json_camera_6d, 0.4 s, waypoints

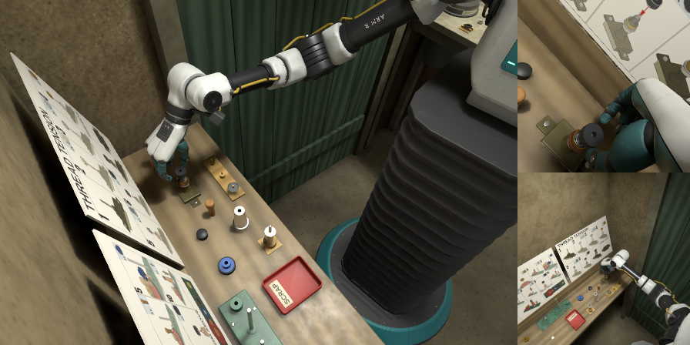R -204 -5 857, 2 59 81, -64 63 -45, 20, tips 15 22 125, 15 71 125, 6 43 74, -10 40 66, -22 39 59. Base. Camera 774, -1 -59 -80
{"arm": {"position": [-0.204, -0.005, 0.857], "rotation": [0.770, 0.507, -0.389, -0.638, 0.628, -0.446], "gripper": 0.020, "thumb": [0.015, 0.022, 0.125], "index": [0.015, 0.071, 0.125], "middle": [0.006, 0.043, 0.074], "ring": [-0.010, 0.040, 0.066], "little": [-0.022, 0.039, 0.059]}, "base": [0.000, 0.000, 0.000]}

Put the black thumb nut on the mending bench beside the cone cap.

{"arm": {"position": [-0.192, -0.005, 0.855], "rotation": [0.501, 0.694, -0.518, -0.866, 0.411, -0.286], "gripper": 0.019, "thumb": [0.015, 0.023, 0.124], "index": [0.015, 0.071, 0.125], "middle": [0.006, 0.044, 0.074], "ring": [-0.010, 0.040, 0.066], "little": [-0.021, 0.039, 0.059]}, "base": [0.000, 0.000, 0.001]}
